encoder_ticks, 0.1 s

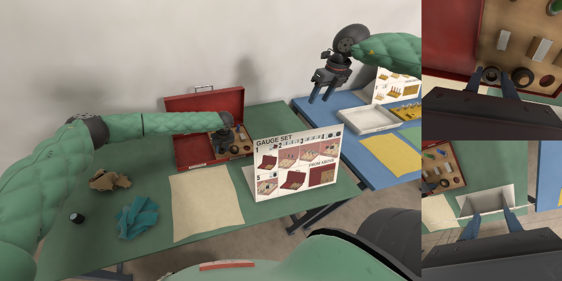R joints 118 88 -118 118 -90 90 -150, 587 -573 381, 0 -1 -100, 0 -100 1, 51. L joints 71 5 -102 84 72 -75 83, 681 -223 54, 0 0 -100, 0 -100 0, 40. Torso joints 888. Base. Head -14 49. Camera 140 -28 793, 63 -16 -76, -25 -97 0
3395,3049,706,3393,1028,3071,341,51,2861,2107,887,3008,2865,1195,2998,40,888,0,0,2048,1886,2602

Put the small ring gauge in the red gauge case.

3395,3049,706,3393,1028,3071,341,51,2858,2106,886,3004,2863,1197,2997,33,888,0,0,2048,1886,2601
